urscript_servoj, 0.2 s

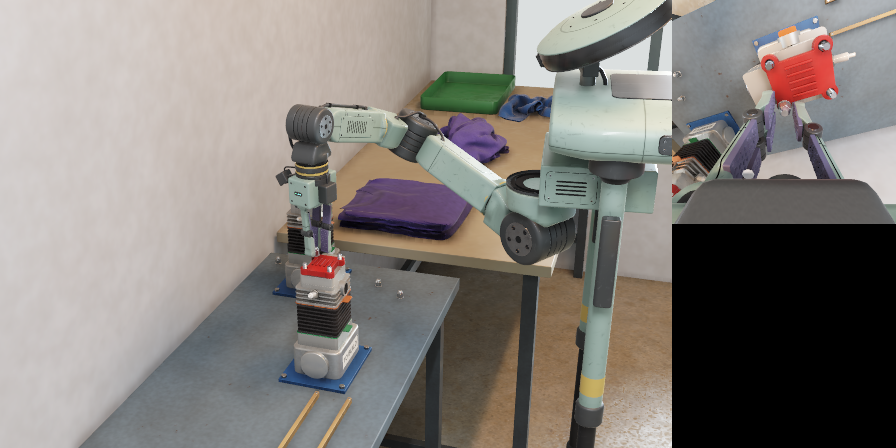R joints 38 108 -67 104 114 -107 -84, 644 129 256, 0 0 -100, 41 91 0, 20. Torso joints 604. Base. Camera 188 1638 992, 24 -88 -40, -97 -25 -3
servoj([0.6714, 1.8811, -1.1706, 1.8111, 1.9857, -1.8654, -1.4574])
rq_move(212)
set_torso([0.604])
set_base([0.000, 0.000, 0.0000])

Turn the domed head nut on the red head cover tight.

servoj([0.6738, 1.8856, -1.1735, 1.8130, 1.9878, -1.8606, -1.9381])
set_base([0.000, 0.000, -0.0002])
